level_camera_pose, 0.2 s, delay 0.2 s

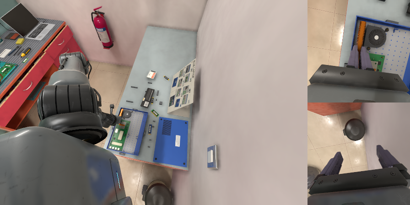R 31 800 -288, 11 99 8, 98 -9 -17, 94. L -268 913 337, 8 90 42, 98 1 -19, 10. Base. Head 70 63. Camera 961, 0 89 46, 100 0 0
R508700178511599508598491483094 L433728334508590542598501481010 B500500500 E500500

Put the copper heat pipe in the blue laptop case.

L433731334508591541598500480025
